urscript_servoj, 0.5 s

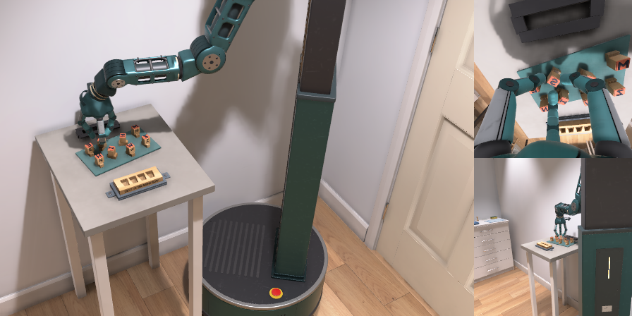R joints -24 17 74 -21 -56 -147, 513 160 857, 0 0 -100, -100 5 0, 29, tips 0 -23 153, 19 11 152, -19 11 152. Torso joints 797. Base. Camera -36 1552 2005, 7 -76 -64, -99 -13 4
servoj([-0.4239, 0.2993, 1.2977, -0.3582, -0.9829, -2.5643])
rq_move(206)
set_thumb([0.000, -0.023, 0.153])
set_index([0.019, 0.011, 0.152])
set_middle([-0.019, 0.011, 0.152])
set_torso([0.797])
set_base([0.000, 0.000, 0.0000])

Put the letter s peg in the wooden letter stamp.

servoj([-0.4240, 0.3061, 1.2321, -0.3748, -0.9259, -2.5373])
set_index([0.019, 0.012, 0.152])
set_middle([-0.019, 0.012, 0.152])
set_base([0.000, 0.000, 0.0003])
